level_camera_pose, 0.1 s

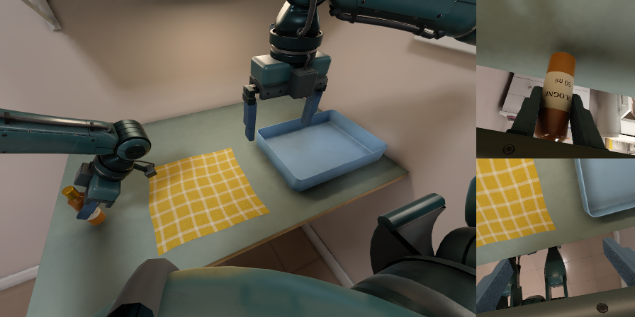R 78 212 302, 0 100 0, 93 0 36, 110. L -343 382 233, -66 71 -26, 38 1 -93, 33. Base. Camera 459, 0 70 71, 100 0 0
R519553326500600500593500536110 L414596308434571474538501407033 B500500500

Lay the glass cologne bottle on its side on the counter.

L414593308434571474538501407000
